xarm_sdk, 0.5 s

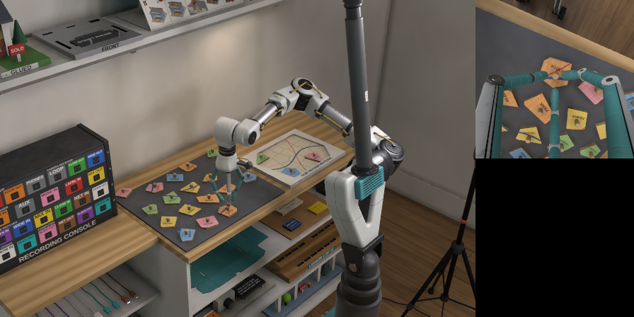R 461 212 60, 0 0 -100, 17 98 0, 28, tips 0 -20 199, 18 10 199, -18 10 199. Base. Camera -781 1449 1332, 59 -61 -53, -72 -69 0
arm.set_servo_cartesian([460.9, 212.3, 59.7, -179.9, 0.1, 170.0])
arm.set_gripper_position(135)
arm.move_thumb(0.0, -19.8, 199.3)
arm.move_index(17.7, 10.2, 199.4)
arm.move_middle(-17.8, 10.3, 199.5)
base.move(0.0, 0.0, 0.0)

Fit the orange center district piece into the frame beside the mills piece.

arm.set_servo_cartesian([460.5, 212.3, 30.2, -179.9, 0.1, 170.1])
arm.set_gripper_position(47)
arm.move_thumb(0.0, -10.2, 198.2)
arm.move_index(8.5, 5.2, 198.2)
arm.move_middle(-7.4, 4.6, 197.9)
